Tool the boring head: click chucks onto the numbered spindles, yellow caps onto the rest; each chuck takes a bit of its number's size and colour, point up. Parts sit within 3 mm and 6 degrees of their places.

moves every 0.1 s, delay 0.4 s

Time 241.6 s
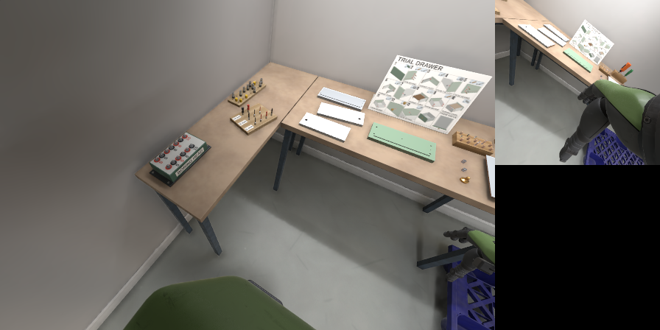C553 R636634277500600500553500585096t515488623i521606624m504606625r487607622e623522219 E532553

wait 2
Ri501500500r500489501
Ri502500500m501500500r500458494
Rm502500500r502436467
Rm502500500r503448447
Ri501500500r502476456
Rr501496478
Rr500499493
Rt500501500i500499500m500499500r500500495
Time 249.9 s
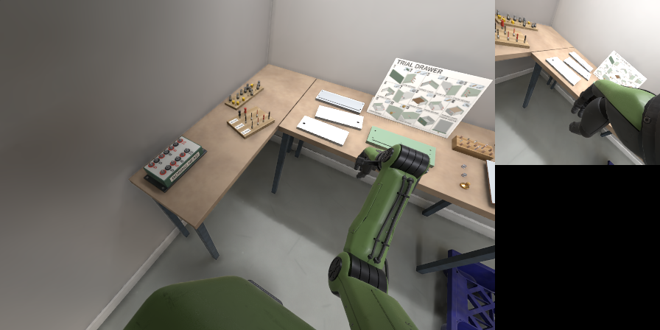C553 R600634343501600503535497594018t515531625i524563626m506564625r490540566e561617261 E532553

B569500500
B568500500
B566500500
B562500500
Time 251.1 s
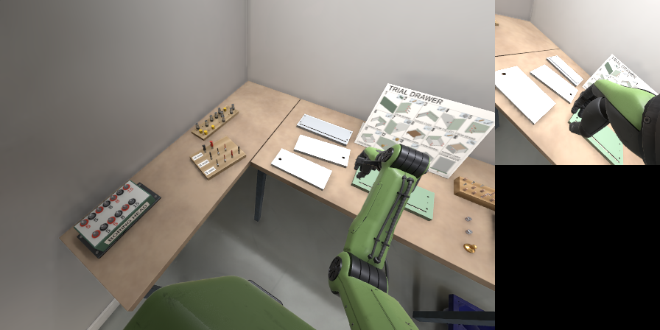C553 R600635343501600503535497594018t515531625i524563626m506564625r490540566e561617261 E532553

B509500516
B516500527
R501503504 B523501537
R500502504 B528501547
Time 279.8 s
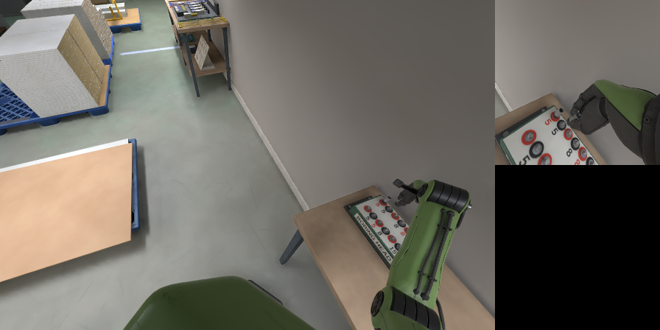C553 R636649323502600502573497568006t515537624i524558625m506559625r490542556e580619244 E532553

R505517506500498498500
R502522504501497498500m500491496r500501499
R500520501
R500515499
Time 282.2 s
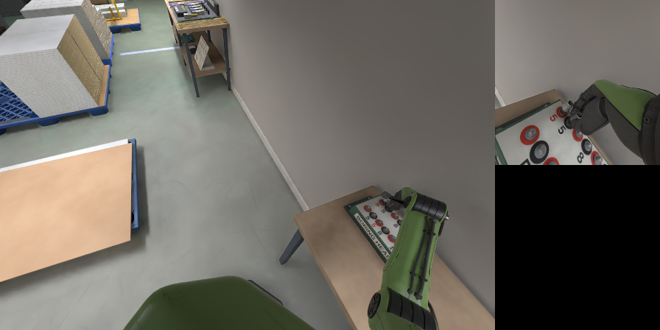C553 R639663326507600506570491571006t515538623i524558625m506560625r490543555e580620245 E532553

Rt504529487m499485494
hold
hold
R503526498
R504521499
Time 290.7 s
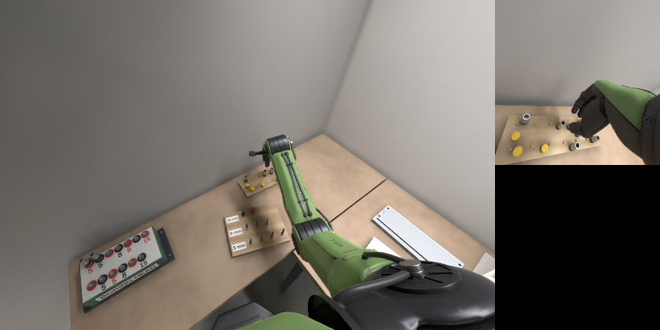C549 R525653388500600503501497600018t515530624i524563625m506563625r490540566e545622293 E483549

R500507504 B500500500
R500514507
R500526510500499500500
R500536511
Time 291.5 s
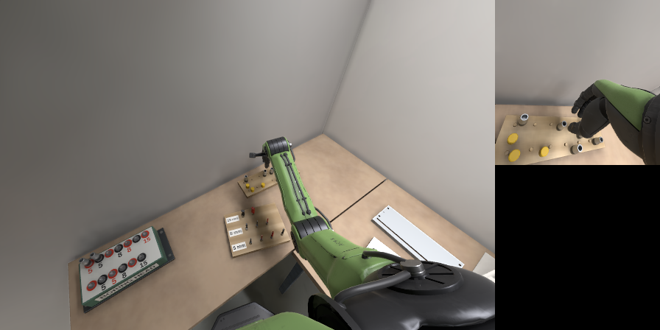C549 R525664392500600502500498600018t515530624i524563625m506563625r490540566e544621295 E483549

R500508499
R500502500500500500500
hold
hold
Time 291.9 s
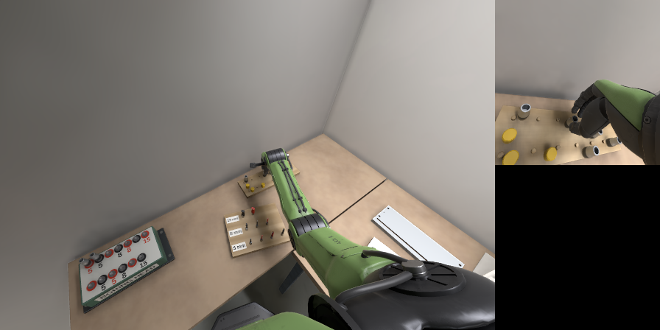C549 R525675392500600503498497600018t515530624i524563625m506563625r490540566e543621295 E483549

Rt500504500i500496500m500496500
R500500500t500505500i500495500m500495500
Rt500505500i500495500m500495500
Rt500504500i500495500m500495500
Rt500499500i500495500m500500499
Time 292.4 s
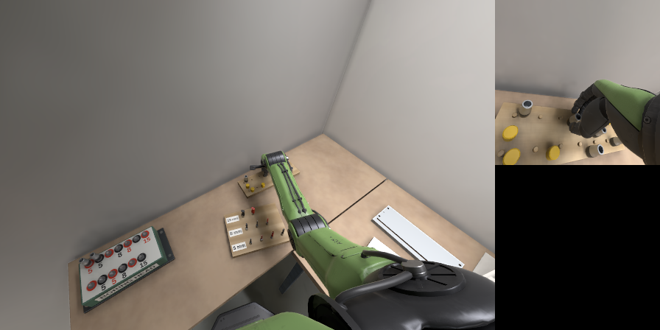C549 R525676392500600503498497600017t515531624i524563625m506563625r490540566e543621295 E483549

Rt500502499i500499499m500499499
Rt501509497i499497498m499496498r500500499
Rt502516495i499496498m499493498r500500497
R500499500t502514496
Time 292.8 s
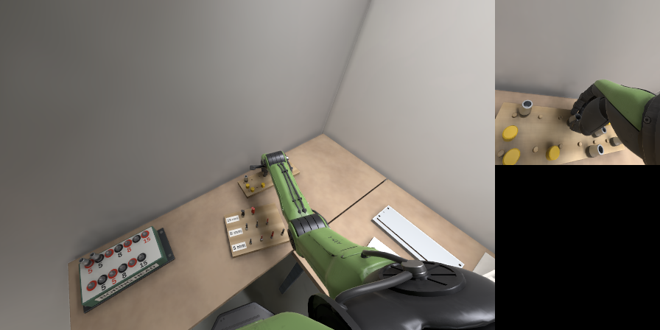C549 R525676392500600503498497600009t515534625i524558626m507559626r490540566e543621295 E483549

R500493500t501512496r500500497
R500484500t501510497i498494498m500493497r500500497
R500469500500501500500
R500458500500502500500i498493498r500501497
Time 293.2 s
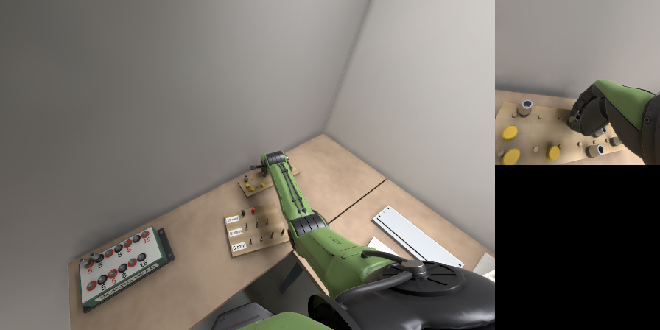C549 R525676392500600503498497600007t515536624i524557625m506559626r490540564e543621295 E483549

R501453500500503500500
R504457500500503500500t501512496m500492496r500501497
R509471501500504500500t502514495i499493497m500491495
R513486502500505500500t502515495i499492497r500501498
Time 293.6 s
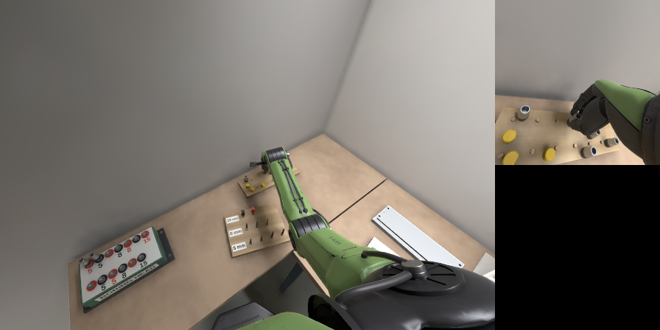C549 R525666392500600503499497600007t515536624i523558625m506559626r490540560e544621295 E483549

R510495501m499490495
Rr500501499
Rr500501499
hold
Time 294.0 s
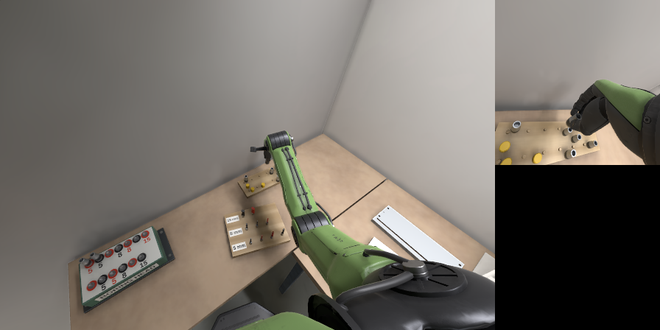C549 R528651393500600503505497600007t515536624i524557625m507559626r490542557e547619297 E483549

B499500501
B494500508
B485500521
R499499499 B474499536
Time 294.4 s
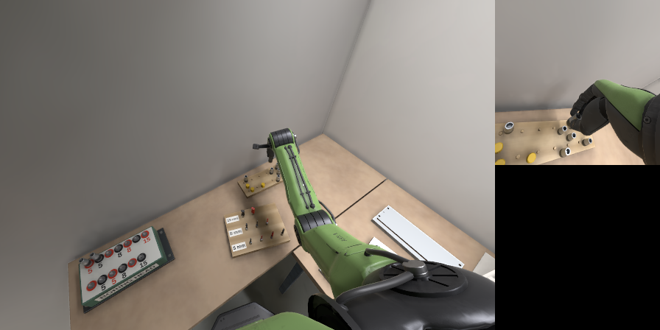C549 R529650393500600503506497600006t515536624i524557625m506558626r490543556e547619297 E483549

R498497497500500500500 B464498549
B456498559
R500498498 B450497565
B447497571
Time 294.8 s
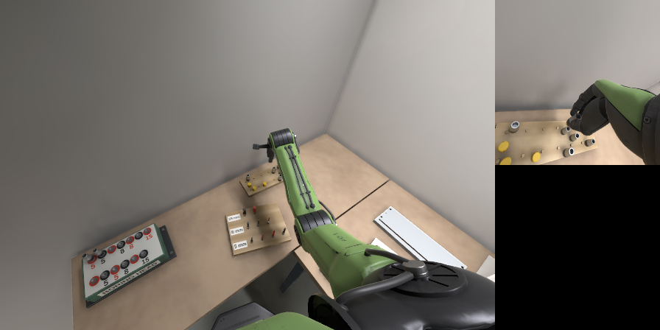C549 R529651392500600503506497600006t515536624i524557625m506558626r490543556e547619296 E483549

R500500500 B447497572
B449497569
B453497565
B460498555
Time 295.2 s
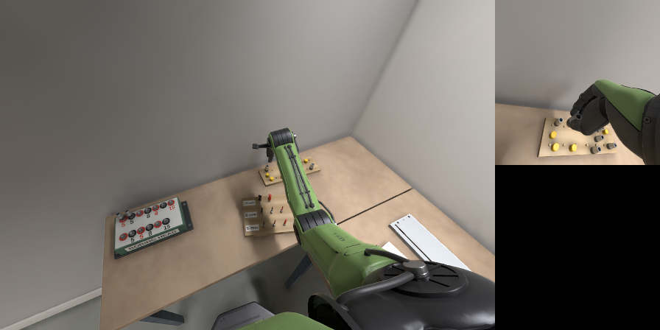C549 R529650393500600503506497600006t515536624i524557625m506558626r490543556e545619296 E483549

B469498543
R501501501 B479499529
B490499514
R501502502 B499499508
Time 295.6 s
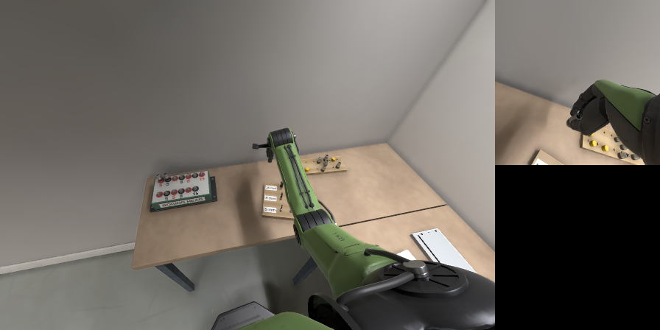C549 R529650393500600503506497600006t515536624i524557625m506558626r490543556e547619298 E483549

B505499518
B508500536
R497500501 B511500552
B513500563
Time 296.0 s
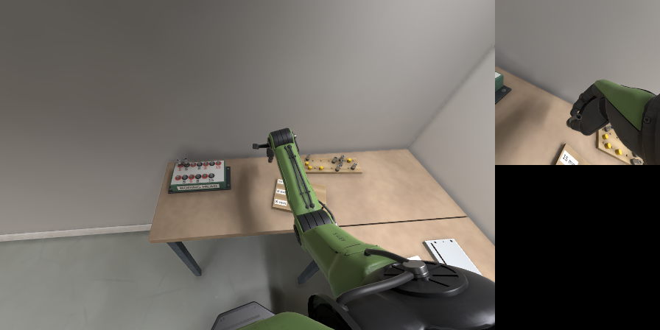C549 R529650393500600503506497600006t515536624i524557625m506558626r490543556e547619298 E483549

R498499500m500489494 B514500570
R499500500 B515501574
B515501572
B514501567
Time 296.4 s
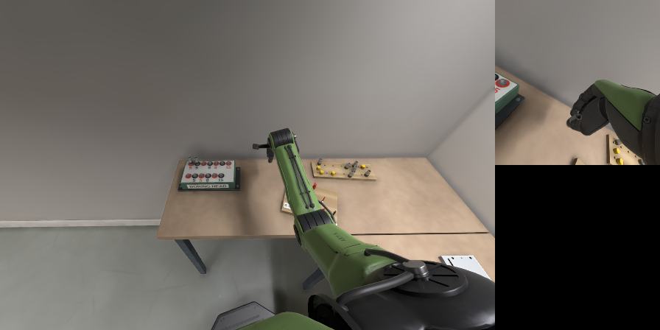C549 R529650393500600503506497600006t515536624i524557625m506558626r490543556e547619298 E483549

B512500557
B510500544
R501499499 B506500529
R502499499
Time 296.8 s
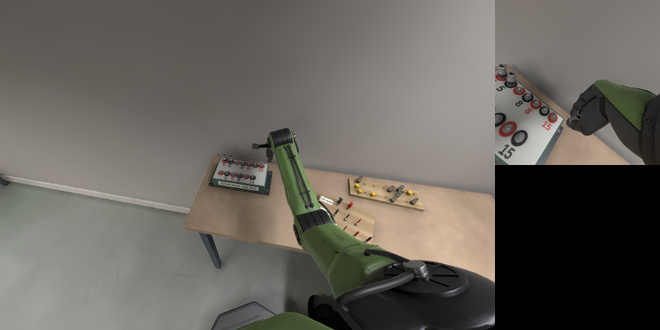C549 R529651393500600503506497600007t515536624i524556625m507558626r490543556e547619297 E483549

R502499498
hold
hold
hold
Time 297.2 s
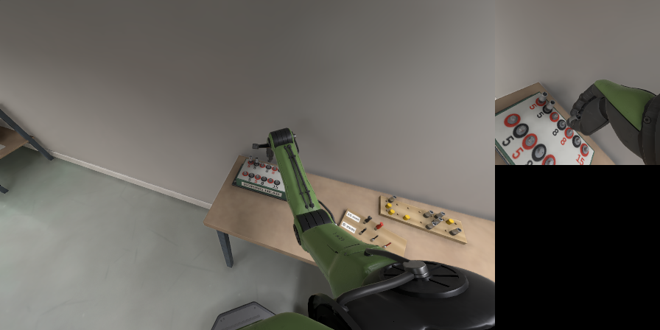C549 R529651393500600503506497600007t515536624i524556625m507558626r490543556e547619297 E483549

hold
hold
hold
R502503504
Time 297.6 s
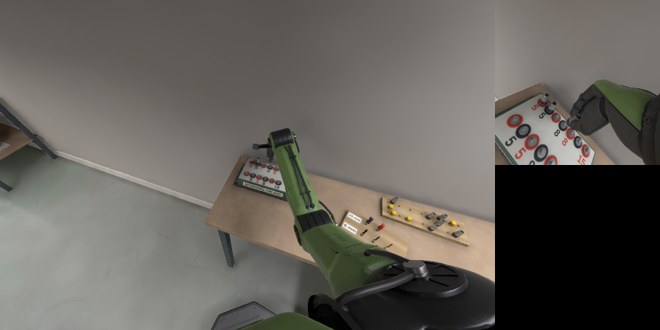C549 R529650393500600503506497600007t515536624i524556625m507558626r490543556e547619297 E483549

R503508508501500500500
R503516508501499500500
R502522505502498499500
R501520502
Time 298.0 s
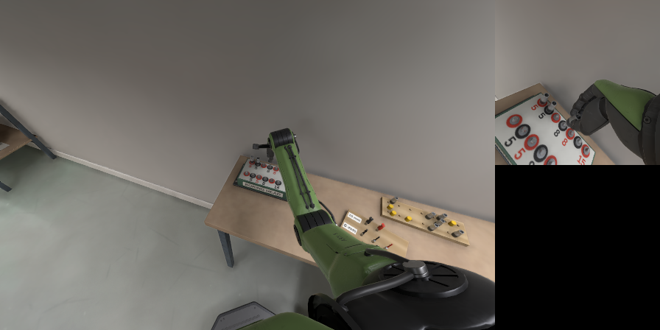C549 R529651393500600503506497600007t515536624i524556625m507558626r490543556e547619298 E483549

R501515500t503515495m498488493
R500512500500500500500
R499510500
R500508499
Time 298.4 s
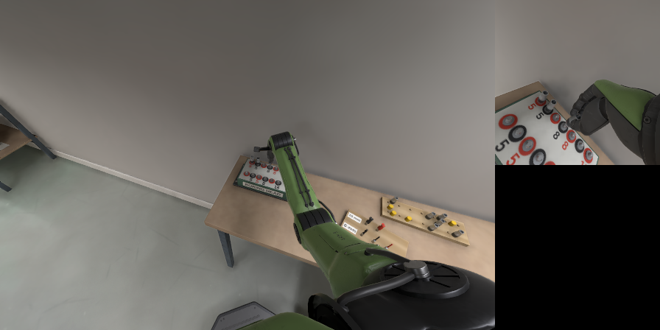C549 R530658396501600505505495600007t515536624i524556625m507558626r490543556e547619298 E483549

hold
Rt501510497i499496498m501492496
hold
R500500500t500510497
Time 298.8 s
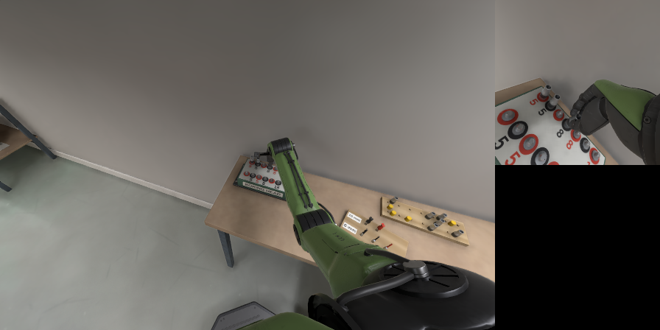C549 R530663396501600505504495600007t516535624i524556625m505558625r490543556e547619297 E483549

hold
R499502499
R499506498500499500500
R500511497
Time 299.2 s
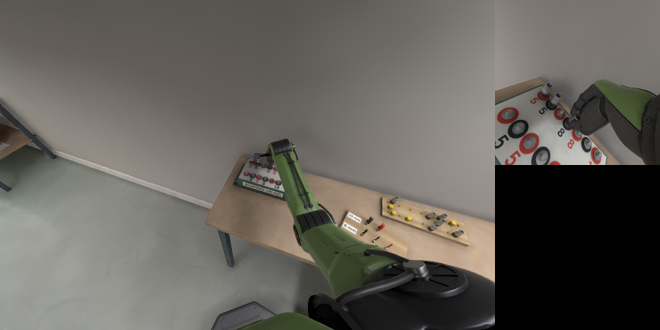C549 R531663396501600505504495600007t516535624i524557625m507558625r490543556e547619297 E483549

R500516496t500512496i498495499m499491496
R501521495t501514495i498494498m499490495
R501525495t501517494i498493498m499491497
R502526495
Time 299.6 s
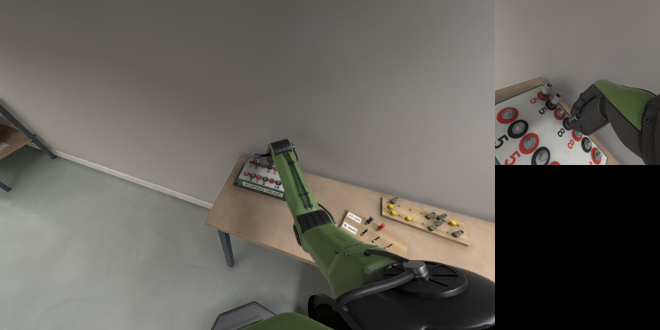C549 R530663396501600506504494600007t516535624i524557625m507558625r490543556e547619297 E483549

R502525495
R502525495i499492497m500491497
hold
hold
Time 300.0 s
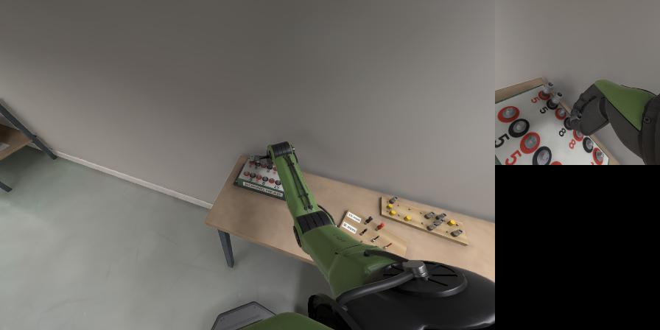C549 R530664397500600508503492600007t515536624i523557625m506559624r490543556e547620298 E483549

R502528498t503523491i497488496m499487495
R502531500t504529487i497486494m499484493
R502531499496499499500t504530486i497486494
R503531499
hold
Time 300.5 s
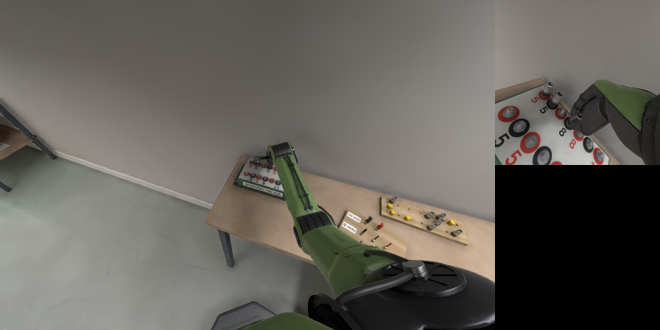C549 R530664398500600509503491600006t515537623i524557625m506559624r490543556e547620299 E483549

hold
R503527500
R503521502495501500500
R502512505
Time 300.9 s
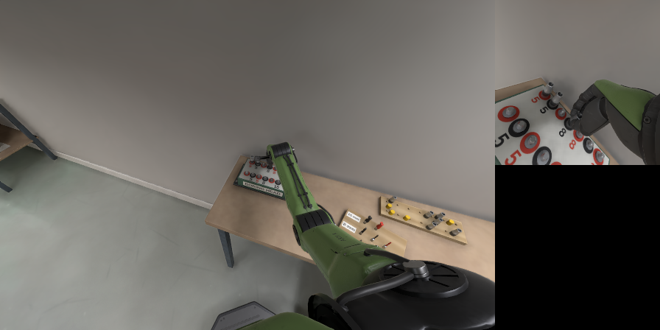C549 R530665399501600509502491600006t515536623i524556624m506558624r490543556e546619300 E483549

R502502507497501500500
R502497508
R501493509
R501493508
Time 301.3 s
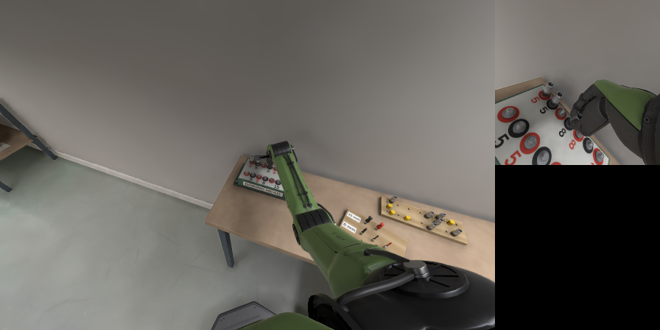C549 R530664398501600506504494600006t515536624i524555624m506558624r490543556e546619300 E483549

Ri498489496
Ri498490496m499488494
Rt503534485
Rt502526490i498493496m500491495
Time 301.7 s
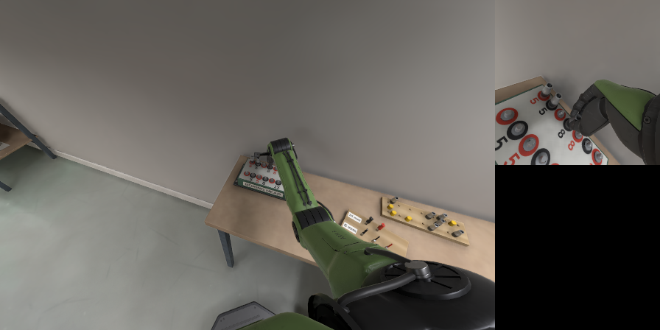C549 R530664397501600503504497600006t516533624i524553624m506556624r490543556e546618300 E483549

Rt501509497i499498499m500497498
Rt500499500i500501500m500501500
Rt500499499i500502500m500503500
Rt500500499i501504500m500506501
Rt500501499i501505501m500506501
Rt499503499i500507501m500505501r500498504
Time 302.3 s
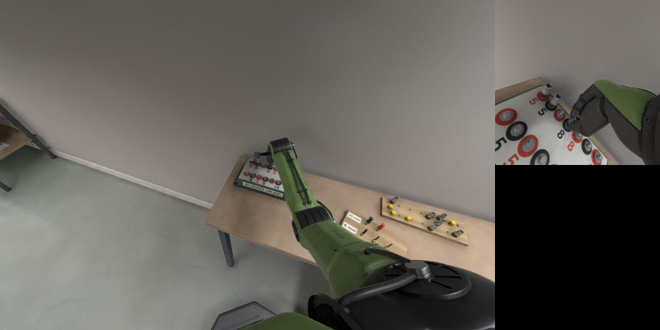C549 R530663398501600504504496600011t516528625i523553624m506555624r490543556e546618300 E483549

Rt499505499i500506501r500499505
R500498501t499507499r500499505
R500492501500501500500t499508498m500501500r500499506
R501485501t499509498i500501500
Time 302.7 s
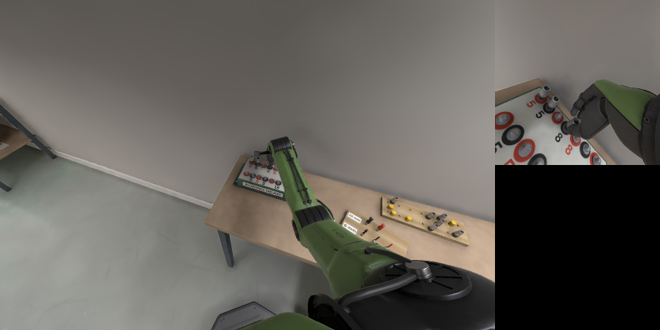C549 R531662398501600505504495600021t516525625i524560625m506562625r490542558e546617300 E483549

R506478499500503500500t499509498m500501500r500499504
R513476496500505500500t499510498
R527486489500509500500t500501500
R540495483500513500500t500497501
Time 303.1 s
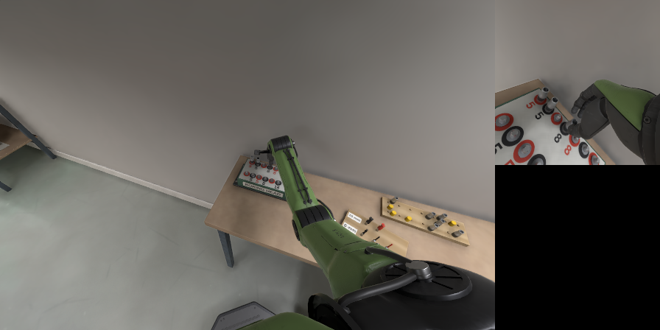C549 R531660398501600505505495600022t515526625i524563625m506563625r490541564e546617300 E483549

R547499480499516500500
R549500480499517500500
R548500481499518500500
R546500482499518500500
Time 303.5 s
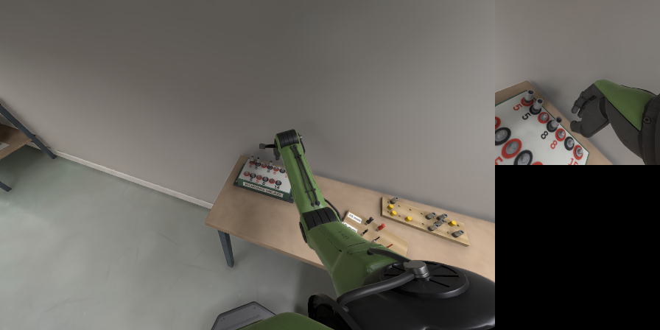C549 R544653393501600505521495598016t515532624i524563625m506563625r490540566e554619297 E483549

R544500483500519500500
R542500483500519500500
R540500484499519500500
R537499485499518500500
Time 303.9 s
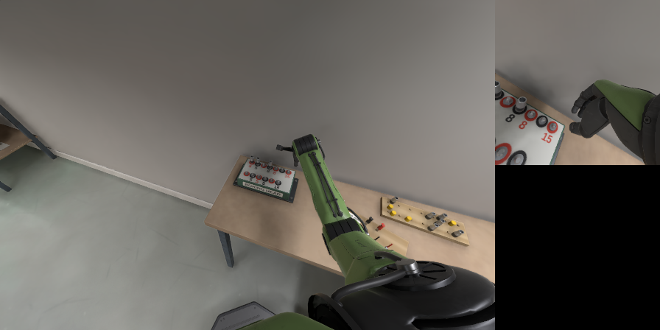C549 R562653386502600503543496590017t515531624i524563625m506563625r490540566e567619291 E483549

R529499488500515500500
R521500491500511500500
R512500495500506500500
hold
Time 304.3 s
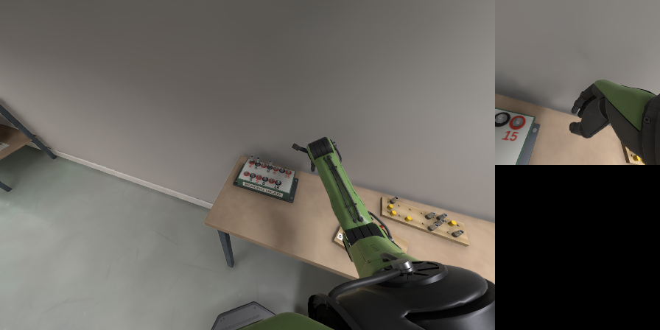C549 R579653379502600502566497575018t515531624i524563625m506563625r490540566e578617287 E483549

hold
hold
B501500497
B506500487
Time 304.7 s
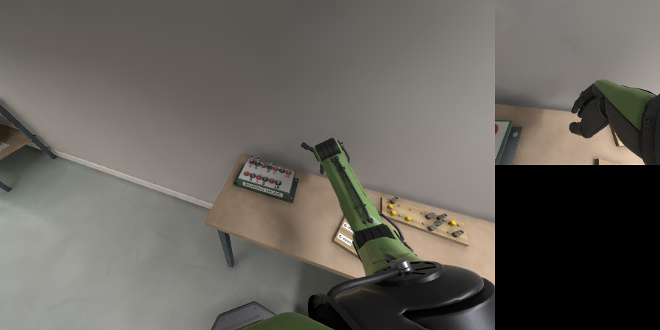C549 R585653377502600503574497567018t515531624i524563625m506563625r490540566e581616286 E483549

B512500472
R501501501499500500500 B518499458
B523499447
B527499439
R500500500 B529498434
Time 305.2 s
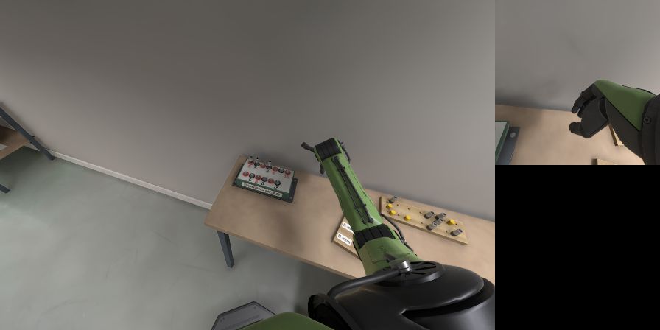C549 R585653377502600503574497567018t515531624i524563625m506563625r490540566e582616287 E483549

B531498428
R501500499 B531498428
B530498431
B527498436
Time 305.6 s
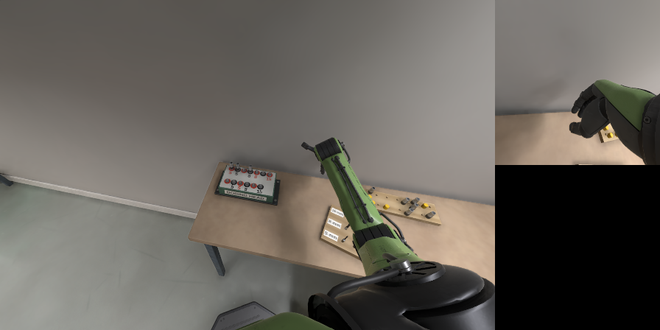C549 R585653377502600502574497567018t515531624i524563625m506563625r490540566e582616286 E483549

B524499445
R500499499 B519499457
B513499469
R499499500 B506500482
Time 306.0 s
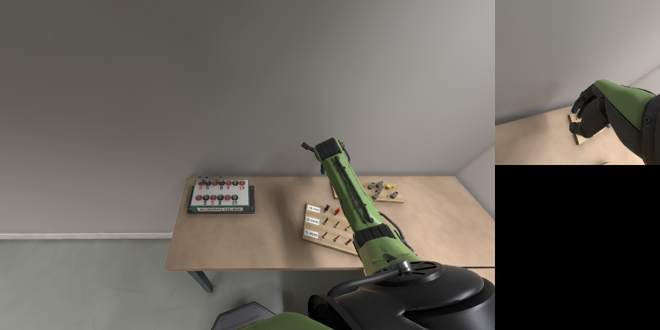C549 R585653376503600502574497567018t515531624i524563625m506563625r490540566e582616286 E483549

hold
R499498499
hold
hold
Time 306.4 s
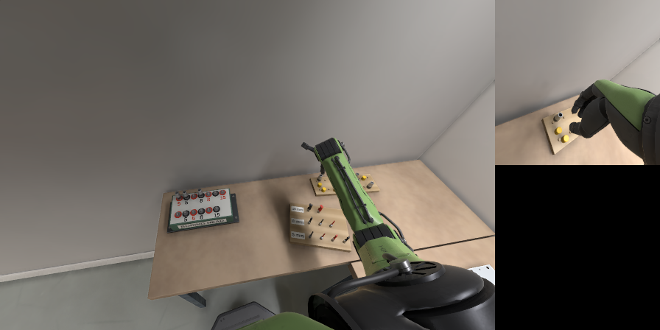C549 R585653376502600502574497567018t515531624i524563625m506563625r490540566e581616286 E483549

hold
R501505506500498500500 B500500500
R501512512500495500500
R502524520500492500500
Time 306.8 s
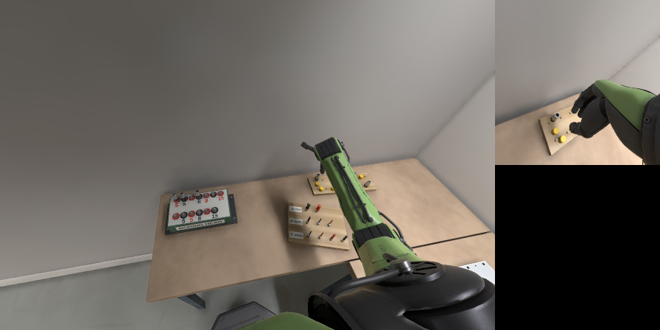C549 R585653377502600502574497567018t515531624i524563625m506563625r490540566e581616287 E483549

R503534524500489500500
R502539518500489500500
R501537508501491500500
R501528501501494500500
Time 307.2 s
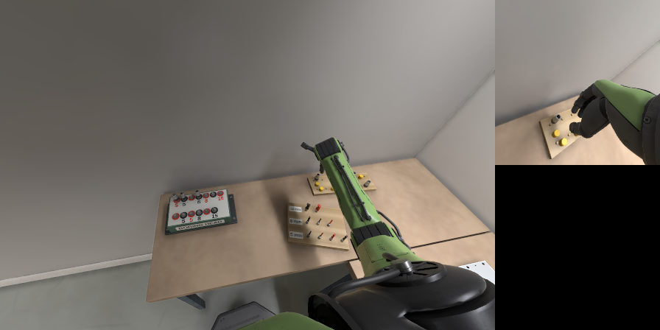C549 R585658382502600502569497572018t515531624i524563625m506563625r490540566e578616289 E483549

R500518499
R500508499501499500500
hold
R500500500
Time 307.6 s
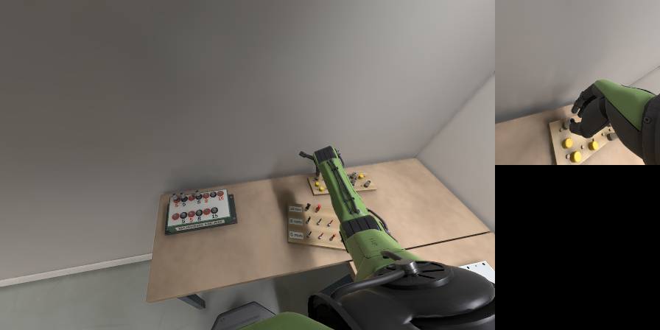C549 R586672387502600502560497580018t515531624i524563625m506563625r490540566e573616291 E483549

R500500500500500500500
hold
Rt500504500i500497500m500496500
Rt500505500i500496500m500495500
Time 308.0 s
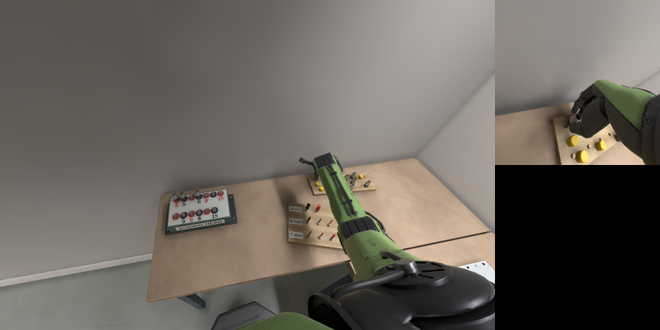C549 R586676387502600503558497581018t515531624i524563625m506563625r490540566e573617291 E483549

Rm500495500
Rt500504500i500496500m500495500
Rt500499500i500496500m500500499
Ri500496500m500500499
Rt501503499i499500500m500498499
Rt501511497i499499499m500494499r500500499
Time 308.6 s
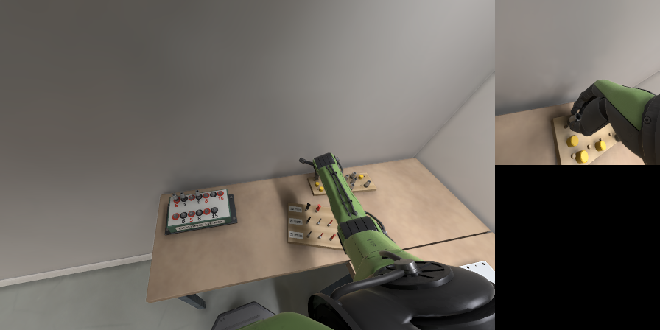C549 R586676387502600503558497581011t515534625i524559625m506560626r490540566e573617291 E483549

Rt502516495i499497498m500492497r500500497
Rt501512497m500494498
R500499500t501512496i499494498m500493497r500500497
R500494500500501500500r500500497
